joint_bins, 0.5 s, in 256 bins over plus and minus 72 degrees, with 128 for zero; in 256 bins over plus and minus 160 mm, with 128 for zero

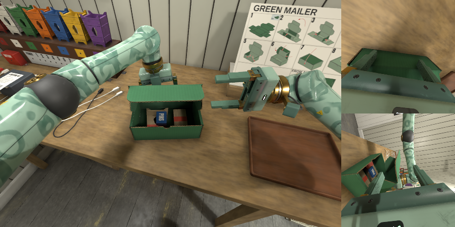R joints 44 53 -33 110 151 -64 40, 455 -123 213, 3 99 -10, -5 10 99, 80. L joints 88 5 -73 48 115 -109 -102, 610 34 66, -5 -17 -98, 3 -98 17, 110. Torso joints 295. Base. Head 0 49. Camera 162 0 468, 66 0 -75, 0 -100 0

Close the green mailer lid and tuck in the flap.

179 119 105 129 101 81 139 185 128 128 128 128 128 128 128 255 128 128 128 128 128 128
